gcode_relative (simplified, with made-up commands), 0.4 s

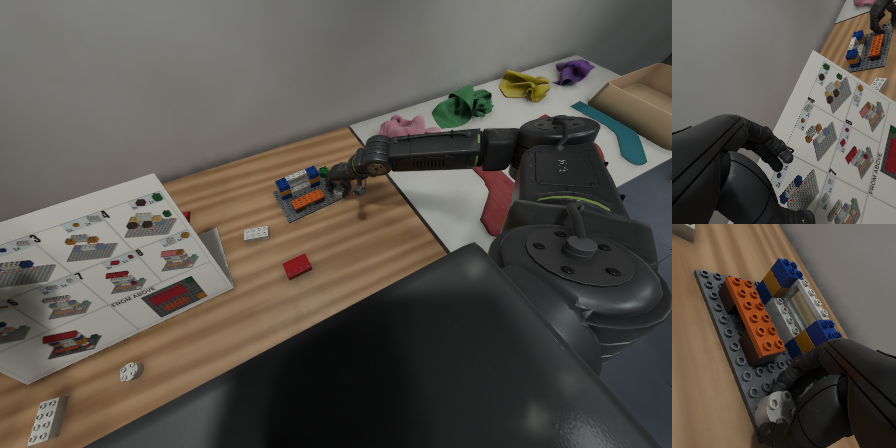R 491 -227 23, 1 -1 -100, 82 57 0, 24, tips 13 20 104, 20 56 105, 4 57 104, -9 36 47, -18 35 43. L 380 384 317, 0 0 -100, -83 56 0, 44, tips 13 -11 104, 20 -67 105, 5 -68 106, -9 -34 55, -18 -33 50. Base. Camera 110 -28 560, 45 -23 -86, -45 -90 0

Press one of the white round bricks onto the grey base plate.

T1 G91 G1 X0.7 Y0.4 Z4.4 A0.0 B0.0 C0.0 S10.0
T1 M100 (thumb) -3.1 -28.9 12.0
T1 M100 (index) 2.2 14.3 4.8
T1 M100 (middle) 0.0 13.6 5.5
T2 G91 G1 X-5.6 Y5.2 Z-10.9 A-0.1 B0.0 C-3.0 S44.0
